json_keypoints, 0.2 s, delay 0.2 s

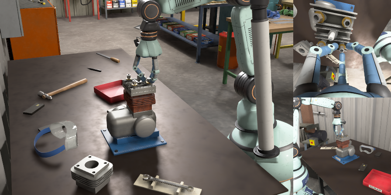R 333 208 266, 0 0 -100, -93 -36 0, 25, tips 0 -20 147, 18 10 146, -18 10 147. Base. Camera -63 1305 711, 32 -85 -41, -94 -35 0
{"arm": {"points": [333.9, 208.2, 385.6, 354.2, 216.3, 265.6, 312.6, 200.2, 265.7], "thumb": [0.0, -20.0, 146.6], "index": [17.6, 10.0, 146.4], "middle": [-17.8, 10.3, 146.5]}, "base": [0.0, 0.0, 0.000]}

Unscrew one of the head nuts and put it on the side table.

{"arm": {"points": [333.5, 208.7, 392.8, 352.4, 195.9, 272.9, 314.6, 220.2, 272.8], "thumb": [0.0, -20.1, 146.5], "index": [17.8, 10.0, 146.4], "middle": [-17.6, 9.7, 146.9]}, "base": [-0.2, 0.1, 0.000]}
